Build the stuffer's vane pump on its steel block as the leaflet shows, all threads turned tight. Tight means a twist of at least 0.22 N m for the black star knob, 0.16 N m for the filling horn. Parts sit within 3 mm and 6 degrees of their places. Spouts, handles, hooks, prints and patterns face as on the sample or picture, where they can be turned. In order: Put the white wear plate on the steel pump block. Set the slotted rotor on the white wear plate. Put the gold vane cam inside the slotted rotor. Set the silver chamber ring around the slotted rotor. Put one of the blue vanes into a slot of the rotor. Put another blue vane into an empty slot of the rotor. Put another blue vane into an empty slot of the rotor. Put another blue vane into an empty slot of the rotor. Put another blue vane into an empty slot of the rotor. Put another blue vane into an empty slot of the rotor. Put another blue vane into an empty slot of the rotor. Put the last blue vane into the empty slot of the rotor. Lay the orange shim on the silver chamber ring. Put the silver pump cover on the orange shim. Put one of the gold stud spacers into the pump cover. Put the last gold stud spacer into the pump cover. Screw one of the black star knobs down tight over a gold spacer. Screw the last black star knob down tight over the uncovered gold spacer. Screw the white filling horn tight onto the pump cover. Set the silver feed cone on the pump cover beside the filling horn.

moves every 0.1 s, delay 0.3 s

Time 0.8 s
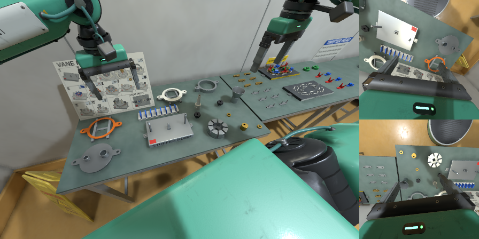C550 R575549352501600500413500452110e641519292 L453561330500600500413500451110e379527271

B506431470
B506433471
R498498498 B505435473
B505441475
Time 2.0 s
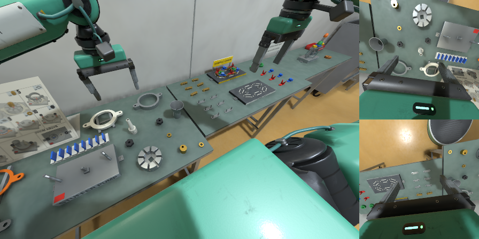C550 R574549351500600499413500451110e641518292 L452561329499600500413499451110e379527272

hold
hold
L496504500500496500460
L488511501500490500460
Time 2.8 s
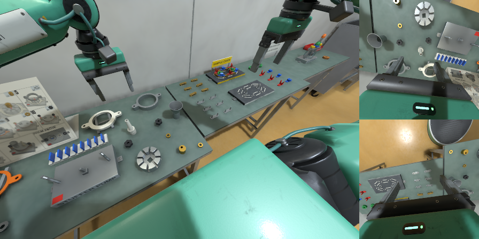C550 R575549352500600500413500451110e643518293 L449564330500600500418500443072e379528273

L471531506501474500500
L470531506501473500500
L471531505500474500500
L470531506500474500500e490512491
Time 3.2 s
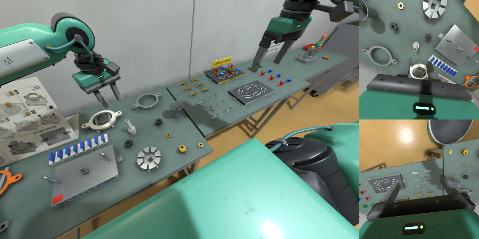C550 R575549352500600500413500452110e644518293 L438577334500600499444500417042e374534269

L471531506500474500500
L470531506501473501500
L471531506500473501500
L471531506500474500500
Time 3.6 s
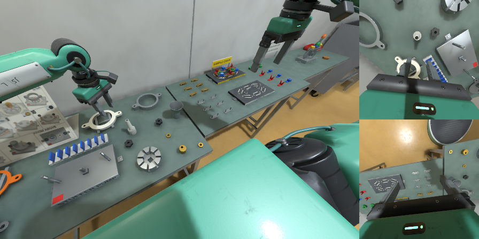C550 R575549352500600500413500451110e644518293 L426590337500600500479500402042e368540264

L470531506500474500500
L472531506501474500500
L477531505501476500500
L483531503501479500500
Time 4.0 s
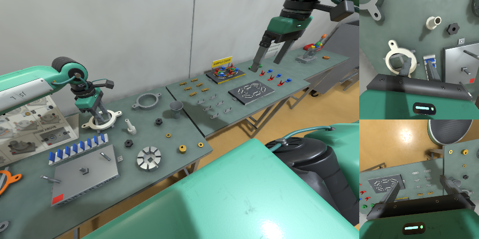C550 R575549352500600500413500452110e644518293 L413604340500600499517499401042e365546261

L490526501500484501500
L496519500500490501500
L499510499500495500500
hold
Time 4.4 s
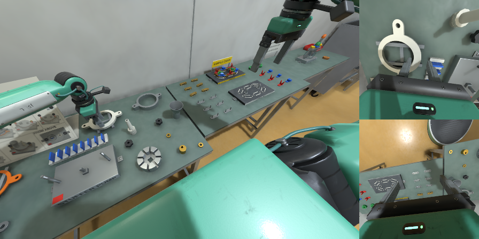C550 R575549352500600500413500452110e644518293 L405617342500600500548500412042e363553259

hold
hold
hold
hold
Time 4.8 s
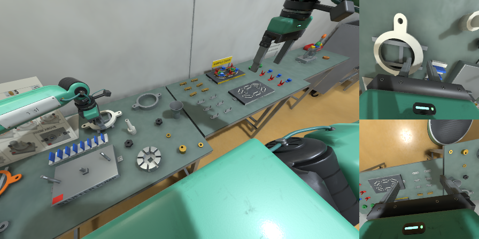C550 R575549352500600500413500452110e644518293 L404621342500600500554500416042e363555259

L500498498
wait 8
L499502499
L499506499
L499510499501500500500
L499511499
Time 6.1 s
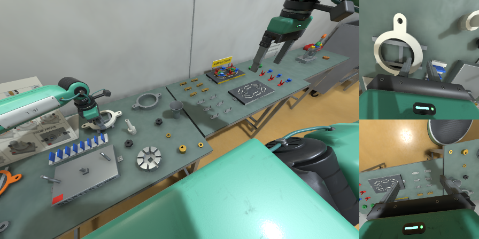C550 R575549352500600500413500452110e644518293 L404620342500600500554500416042e363555259

L499510499
L500507499
L500503499
hold
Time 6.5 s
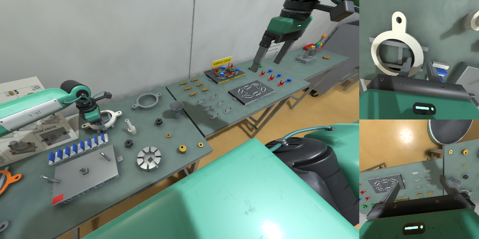C550 R575549352500600500413500452110e644518293 L404624342500600500554500416042e363557259

hold
L499499499500500500460
L500499499500500500460
L500499499500500500463
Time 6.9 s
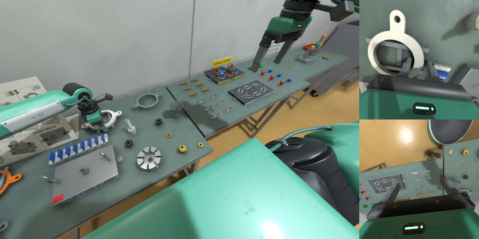C550 R575549352500600500413500452110e644518293 L404626342500600500554500416042e363558259

hold
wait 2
L500492499500495500500
L500485499500490500500e500491501
L500476499500485500500e500487500
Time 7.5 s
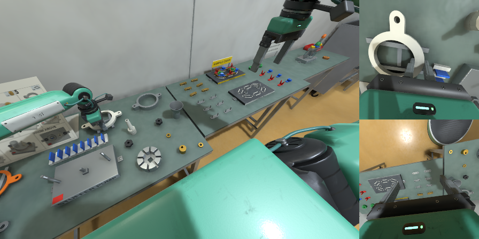C550 R575549352500600500413500452110e644518293 L404626342500600500554500416024e363558259

L500472498501483500500e500486500
L499470499501481500500e500484499
L499470499500481500500e501485500
L499469499500481500500
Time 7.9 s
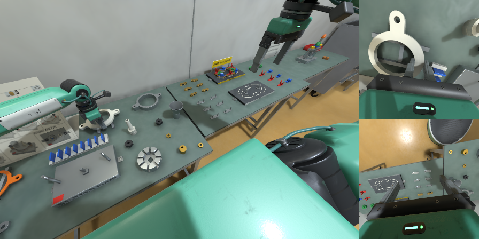C550 R575550352500600500413500452110e644519293 L404622342500600500564500423024e363556259

L500469499500481500500
L500471499500481500500
L500473498500481500500
L499476496500481501500
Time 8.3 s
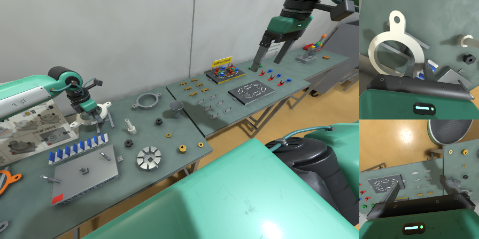C550 R575549352500600500413500451110e644518293 L404609342500600500582500443024e363549258

L499480494500481501500
L500483493501481500500
L500487491501482500500
L499490489500482500500
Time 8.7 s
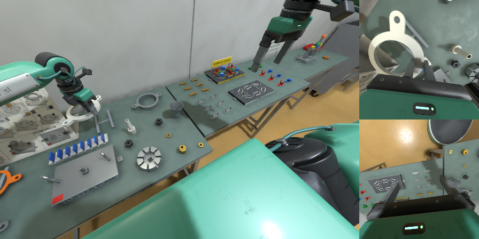C550 R575549352500600500413500452110e644518293 L404598341500600500595500468024e363543258

L499492488500481500500
L499495487500481500500
L500497486500481500500
L499499485500481500500
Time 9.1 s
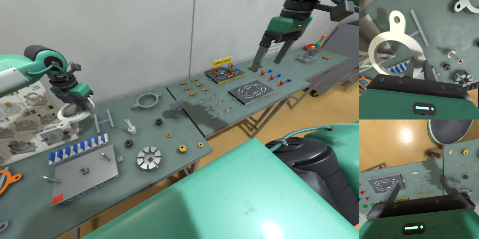C550 R575549352500600500413500451110e644518293 L404593338500600500600500495024e362541255

L499499484500481500500
L499500484500482500500e496495491
L499499484500481500500
L499499484500481500500
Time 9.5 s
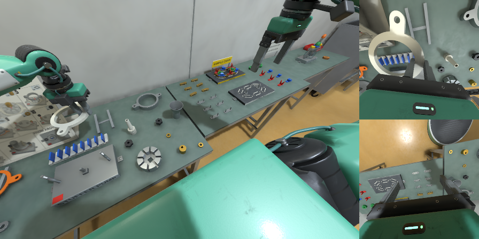C550 R575549352500600500413500452110e644518293 L404592333500600501597500523024e360540251

L499500485500481500500
L499500485499481500500
L499500484499481500500
L499500484500481501500
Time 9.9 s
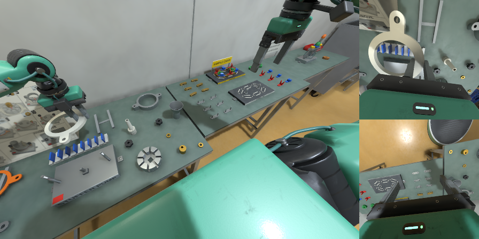C550 R575549352500600500413500452110e644518293 L404592327500600501587500549024e357538246

L500500484500481501500
L500499485500481500500
L499499485500481500500
L499500484500481500500
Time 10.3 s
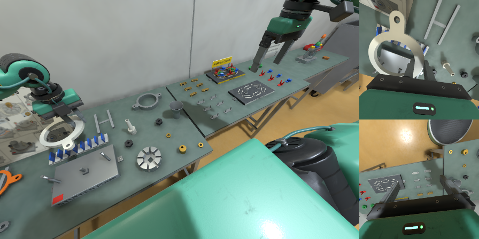C550 R575549352500600500413500452110e644518293 L404593321500600500571500571024e355538241

L499500484500481500500
L499500484500481500500e497496489
L499500485499481500500
L499499485499481500500
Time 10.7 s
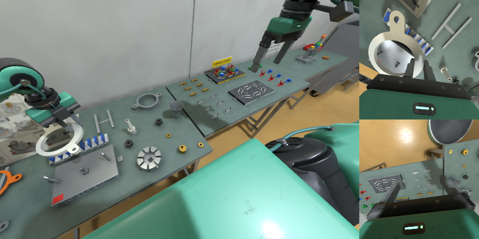C550 R575549352500600500413500452110e644518293 L404593315500600501549500587024e354538237

L500500484500482500500
L500500484500481500500
L500500484499481500500
L499500485499481500500
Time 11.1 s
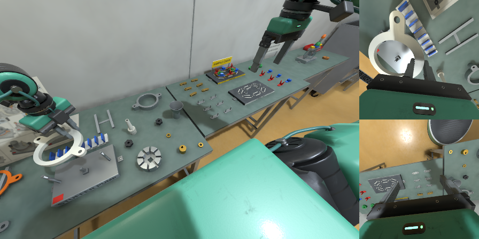C550 R575549352500600500413500452110e644518293 L403594310500600500523500597024e352537232

L499500485500481500500
L500502487500481500500
L500505488500482500500e498499492
L500508491500482500500e499500495
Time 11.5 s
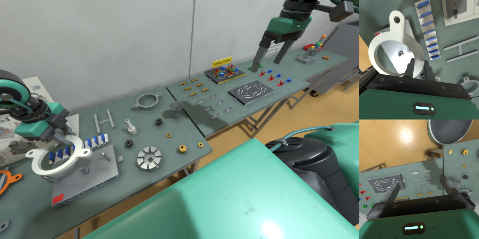C550 R575549352500600500413500452110e644518293 L403594304500600500495500600024e351537227

L500511493500482500500e499502497
L499512495499483500500
L499512497499486500500
L500507499500492500500
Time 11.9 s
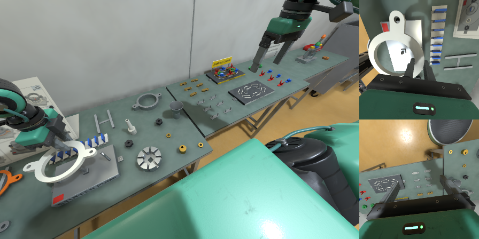C550 R575549352500600500413500452110e644519293 L403597299500600500469500595024e350537223

hold
R500499498
L500499498
hold
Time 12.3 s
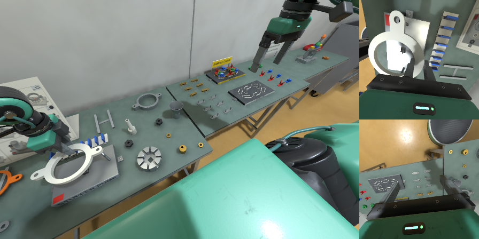C550 R575549352500600500413500452110e644519293 L403601298500600500451500587024e350539223

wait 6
L500499499500500499500
L501499499501502499500
L501500499
L501501499
L500502499
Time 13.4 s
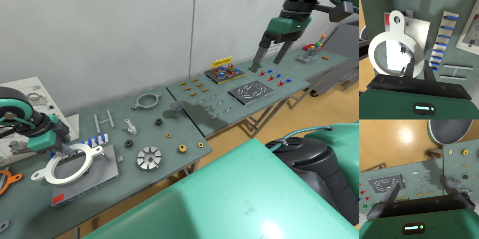C550 R575549352500600500413500452110e644518293 L403601298500600500451500587024e350539223

L500504499
L500505499
L500505499
L500504499
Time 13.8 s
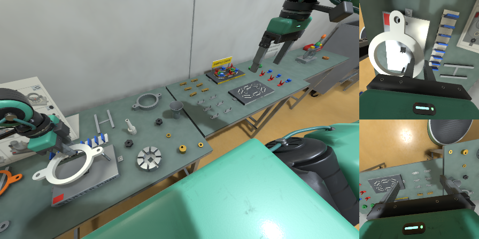C550 R575549352500600500413500452110e644518293 L403602298500600501452499588024e350539223

hold
hold
hold
L500505499
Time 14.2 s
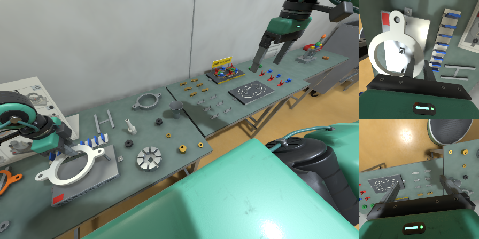C550 R575549352500600500413500452110e644518293 L403605299500600501452499588024e349540223

L500512499
L500519498
L500523498
L500525498
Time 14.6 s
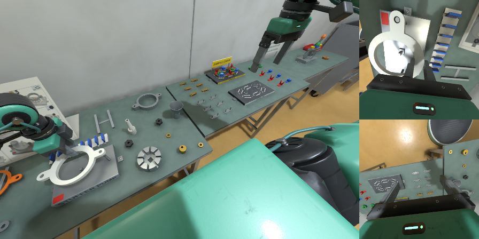C550 R575549352500600500413500452110e644518293 L403606299500600501452499588024e349541223

L500523499e501508506
L500519499e501505505
L500514499
L501509498
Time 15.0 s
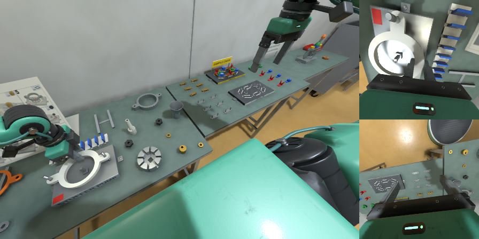C550 R575549352500600500413500452110e644518293 L403616298500600501452500588024e349545224

L500505498
hold
L500500499
hold
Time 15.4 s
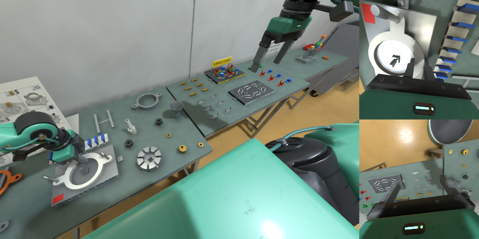C550 R575549352500600500413500452110e644518293 L403622299500600501452499588024e349547225

hold
L500500499500500499510
L500500499500500499508
hold
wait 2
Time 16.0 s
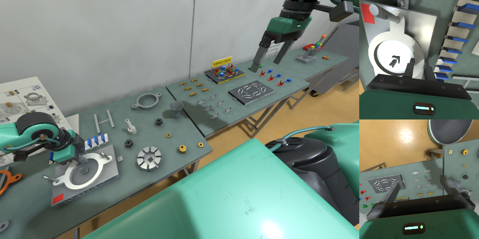C550 R575549352500600500413500452110e644518293 L403622299500600500452500588034e349547226

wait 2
R497501498500501502500
R493503498499502504500
R488505497498504507500
R483508496497507510500e502507503
R477509495495509514500e503509503
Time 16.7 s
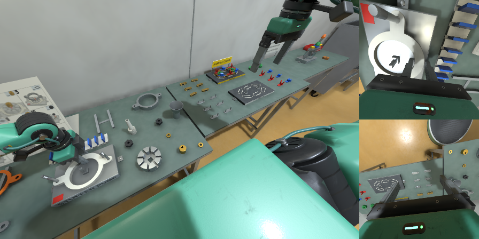C550 R574549352500600500412499452110e644519293 L403622299501600500452500588032e349547225

R471509494493511517500e503513505
R466509493491513519500e503517508
R461507492488515521500
R456503491485517523500
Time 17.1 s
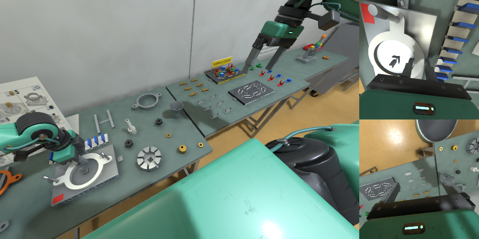C550 R568553351486599496409485460110e645522294 L403622299501600500452500588032e349547225

R452498490481519525500e503525512
R449492489476520526500e502527514
R447486489470521527500e501529516
R448480491464522526500e498527518
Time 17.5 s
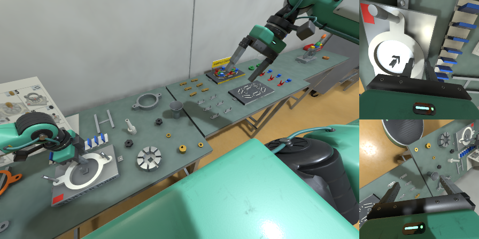C550 R552556348456588486413454485110e646529297 L403622299501600500452500588032e349547225

R449474494458522525500e496527520
R451470497452521523500e495530522
R454468502447519521500e491528525
R456469507442517518500e489526527
